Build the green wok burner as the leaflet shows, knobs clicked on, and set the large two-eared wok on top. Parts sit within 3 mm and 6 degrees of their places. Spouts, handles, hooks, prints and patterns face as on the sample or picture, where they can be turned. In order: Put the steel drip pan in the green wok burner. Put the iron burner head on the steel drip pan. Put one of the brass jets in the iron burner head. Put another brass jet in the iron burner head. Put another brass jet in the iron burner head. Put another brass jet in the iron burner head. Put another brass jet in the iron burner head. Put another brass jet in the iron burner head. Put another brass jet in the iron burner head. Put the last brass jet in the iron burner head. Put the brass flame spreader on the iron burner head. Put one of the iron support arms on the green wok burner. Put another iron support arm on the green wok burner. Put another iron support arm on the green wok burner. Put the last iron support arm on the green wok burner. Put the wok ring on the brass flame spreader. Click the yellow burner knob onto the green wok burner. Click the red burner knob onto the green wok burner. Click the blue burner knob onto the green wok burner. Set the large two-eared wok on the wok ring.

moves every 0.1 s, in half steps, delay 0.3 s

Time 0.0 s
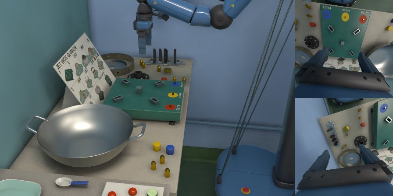C529 R518640714500600500477500403094e593606698 L495648616500600500477500403094e571607596

hold
B501501501
B505503504
B510505507
B515507511
B519510514
R495502498 B523512517
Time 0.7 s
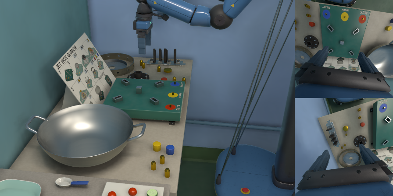C529 R517640713500600500478500402094e592606697 L495648615500600500478500402094e570607595

B526514519
L499500498 B527515521
B528516523
B529516523
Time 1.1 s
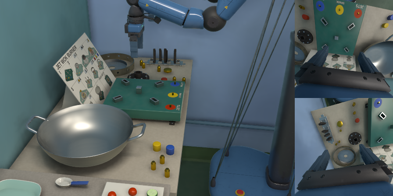C529 R503640704500600500483500402094e580606693 L485648605500600500483500402094e562607589

B530516523
B529515522
B527514521
B524513519
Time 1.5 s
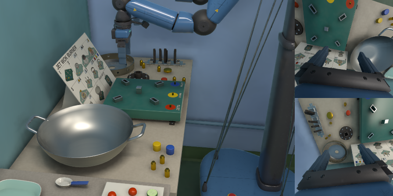C529 R484640689500600500490500401094e562606683 L473648589500600500490500401094e552607579

B521512516
B518510513
B514507510
B509504507
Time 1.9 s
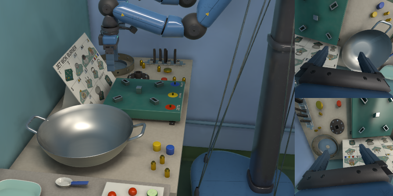C529 R467641675500600500496500400094e545606674 L463648574500600500496500400094e542607569

B504502504
hold
hold
hold
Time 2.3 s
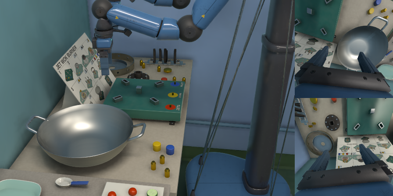C529 R460641667500600500499500400094e537606668 L458648567500600500499500400094e537607563

hold
hold
hold
hold
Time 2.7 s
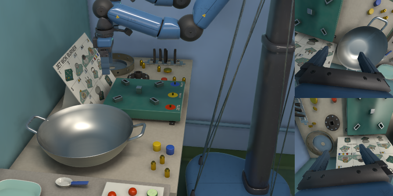C529 R461640668500600500499500400094e536606668 L459648568500600500499500400094e537607563

hold
hold
R503500501 L503500501
R500512500e500512500 L500512500e500512500
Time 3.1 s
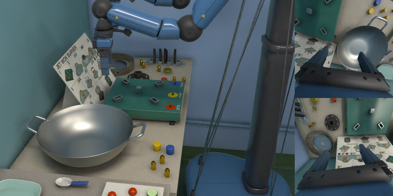C529 R460641668500600500499500400094e536606668 L459648567500600500499500400094e537607563

R500530500e500530500 L500530500e500530500
R500542500e500542500 L500542500e500542500
R500548500e502544499 L500548500e502544499
R500548500e502542499 L500548500e502542499
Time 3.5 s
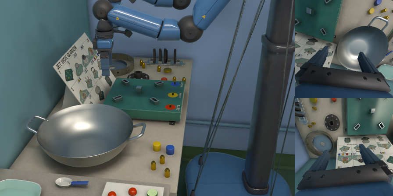C529 R460643668500600500499500400094e536607668 L459650567500600500499500400094e537608563

R500540500e500540500 L500540500e500540500
R500524500e496536500 L502524499e497536499
hold
hold
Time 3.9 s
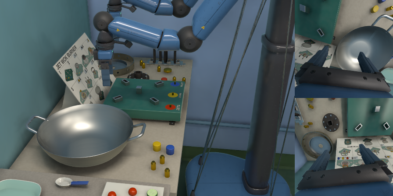C529 R460653668500600500499500400094e537617668 L459661567500600500499500400094e537618563

hold
hold
hold
R501508511501506502460 L510506488500500500460
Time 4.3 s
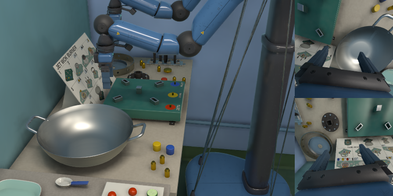C529 R460655668500600500499500400094e536621668 L459663567500600500499500400094e537622563

R502520526500514504460 L523512475500500500460
R504534545499522507460 L540522455500500500460
R505544560501530511500 L553528440500498500460
R507552572504536512460 L564532430500498500460
R505556578504538512460 L566534427500500500473
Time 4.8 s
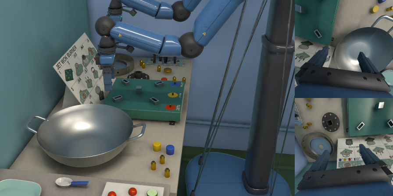C529 R460658671499600500493500400094e538622669 L461664565500600500499500400087e539624562

R504558581505540511460 L568536426
R504558581506540513462 L566536425500498500500
R505558582506538513500 L566536425
R507558581508538512500 L566536427
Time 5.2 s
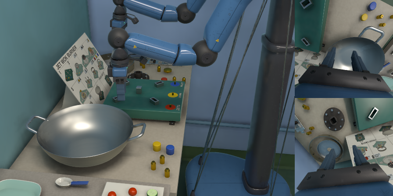C529 R461669686491600503468500405050e544626674 L475671550500600500499500400043e552630557

R507558581510540511500 L568536426
R507556581509540509500 L567536424497498499500
R505556582509540509500 L565538428
R505556582511540508500 L560542432
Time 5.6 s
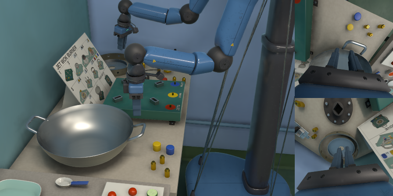C529 R462682704484598511441500419012e549628678 L489680533500600501500501400031e565635554

R507554577511536508500 L549552445
R506548566510532506500 L534562461
R505540542506522504500 L522566476
R501530520504510503500 L512564488
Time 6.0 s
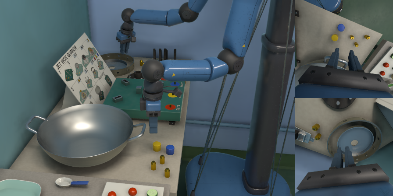C529 R464695723484596523419500442012e548627683 L504688517500600500501500400031e575636554

R501516506503502501500 L506552495
L503538496
L501520497
L500504500
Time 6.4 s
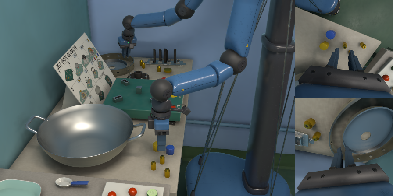C529 R465705733485594530410500456012e544624686 L510703511500600500501500400031e577637554

hold
hold
R498512501
R498524501
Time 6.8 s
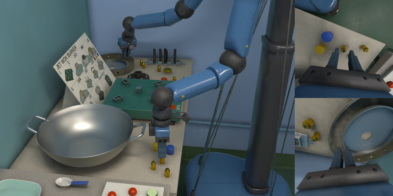C529 R465705733485594531410500456012e544624686 L510708510500600500501500400031e576637553

R498532501
R500538500
R500534500
R500526500
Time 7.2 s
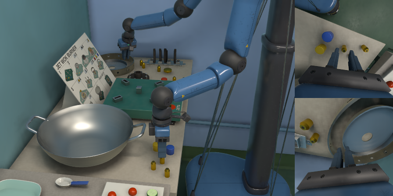C529 R465708733485594531410500456012e542622687 L510708511500600500501500400031e576637553

R500514500
hold
hold
R502498499500500500488
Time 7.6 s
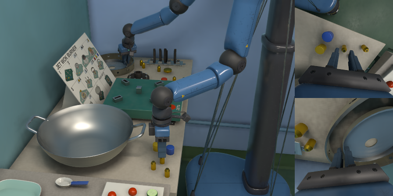C529 R464716733485594531410500456012e536618689 L510708511500600500501500400031e576637553

hold
R500500500
hold
hold
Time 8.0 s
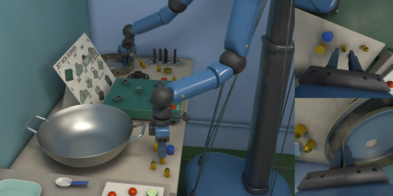C529 R464716733485594531410500456012e536618690 L510708511500600500501500400031e576637553

hold
R500496500
R500484500500500500500
R498464501
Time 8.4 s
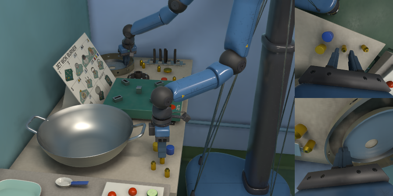C529 R464716733485594531410500456004e536617690 L510708511500600500501500400031e576637553

R501440497
R504418496
R516408488501496502500
R531408476500490500500
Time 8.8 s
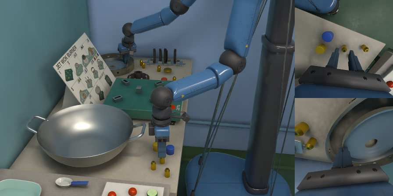C529 R464713733486594531410501456004e539620688 L510708511500600500501500400031e576637553

R551432459500484500500
R566460445500480500500
R566484427500476500500
R556494414500472500500
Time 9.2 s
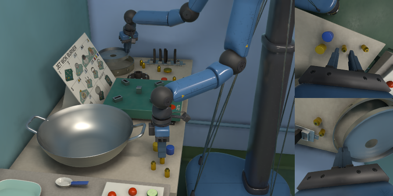C529 R469691729484594530413500451004e556630681 L510708511500600500501500400031e576637553

R542500405500470500500
R531500400498470501500
R522500395498470501500
R516500392498470501500
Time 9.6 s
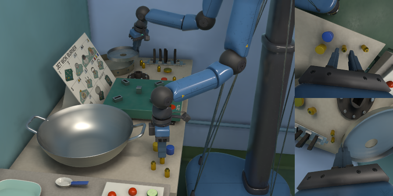C529 R482688715479594527422501437004e570635674 L510708511500600500501500400031e576637553

R509500393498470501500
R505498393498470501500
R502498392498470501500
R501500390498470501500
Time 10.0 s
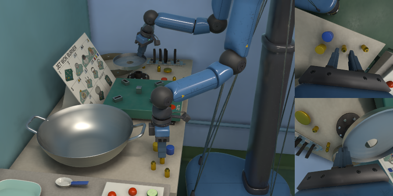C529 R488688692474594522439501421004e582637669 L510708511500600500501500400031e576637553

R503500389496470502500
R504498391496470502500
R502498396498470501500
R501500403498474501500
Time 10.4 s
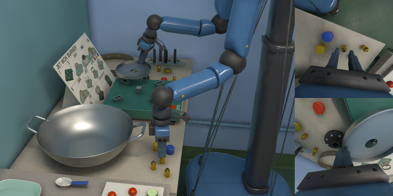C529 R489688665469594514462502408004e586637668 L510708511500600500501500400031e576637553

R500510433498482501500
R500520464497490499500
R498514483
R500504496498498501500
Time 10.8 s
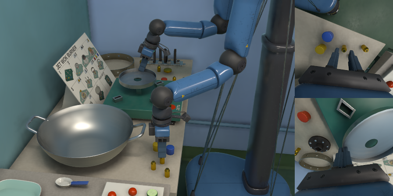C529 R490687645467594508480501402004e584637667 L510708511500600500501500400031e576637553

R500500500
R500498500498500501500
hold
hold
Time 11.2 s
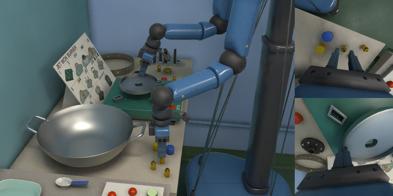C529 R490691640467594506484501401004e583637666 L510708511500600500501500400031e576637553

R500500500496500502500
R500502500494500501500
R500502500
R500502500496500502500
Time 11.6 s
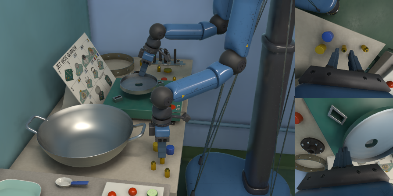C529 R489690640467594506484501401004e583637666 L510708511500600500501500400031e576637553

R499508498
R502516499
R502520499
R500522500
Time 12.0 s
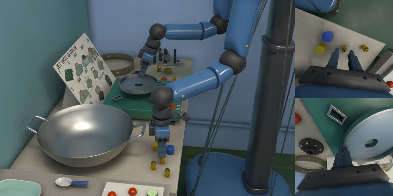C529 R489691640466594504484498401004e584637667 L510708511500600500501500400031e576637553

R500522500
R500520500
R502520499
R502516499
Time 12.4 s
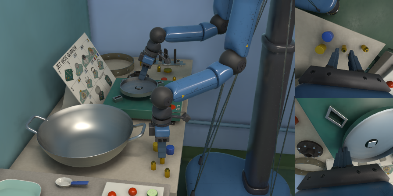C529 R489696640466594504484498401004e584637667 L510708510500600500501500400031e576637553

R502508499
hold
R500500500
hold
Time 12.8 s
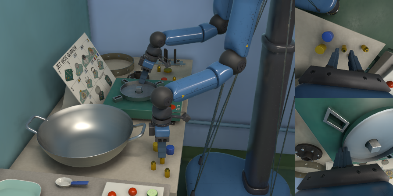C529 R489701640466594504484498401004e584637666 L510708511500600500501500400031e576637553

R500502500500500500510
R500502500500500500509
hold
hold
hold
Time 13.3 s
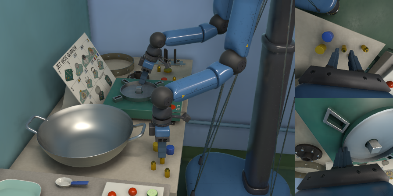C529 R489701640466594504484498401004e584637666 L510708511500600500501500400031e576637553

hold
R500496500500500500540
R500484500
R500472504499500498500
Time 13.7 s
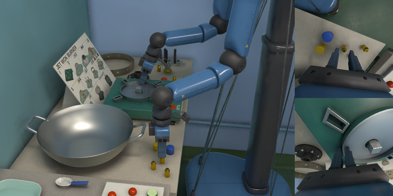C529 R489701640466594504484498401013e584637666 L510708511500600500501500400031e576637553

R498468523499500494500
R494470547499500489500
R491488572499500485500
R489510586497500481500
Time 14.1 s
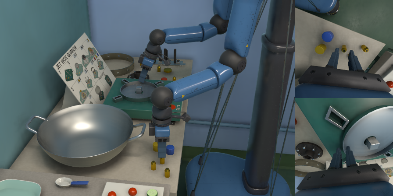C529 R489697641467594503485498401024e584637667 L510708510500600500501500400031e576637553

R489522590497500481500
R491524589499500480500
R491524589499500480500
R491522589499500480500
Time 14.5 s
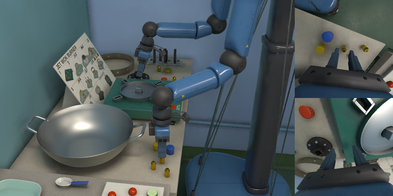C529 R487696658479598501484498401053e580637667 L510708510500600500501500400031e576637553

R492520582500500482500
R493520571499500485500
R495522545500500491500
R497522521500500496500
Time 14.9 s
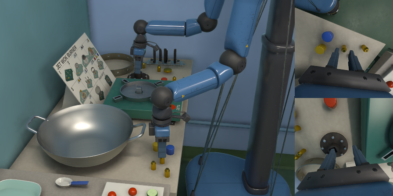C529 R485702678494600500484499401053e569635670 L510708510500600500501500400031e576637553

R501514506
hold
hold
hold
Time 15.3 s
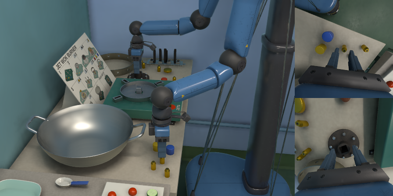C529 R484707687500600499484499401053e561633673 L510708511500600500501500400031e576637553

R500508500
R500516500502500499500
R498524501
R500528500
